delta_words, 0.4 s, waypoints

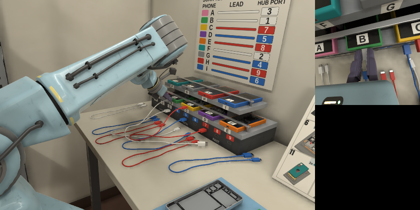R 58 301 918, 62 67 41, 55 1 -84, 11. Base. Camera 1213, 1 34 94, 100 -3 0

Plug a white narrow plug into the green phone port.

R right 0 tipaway 0 open 15 B500500500
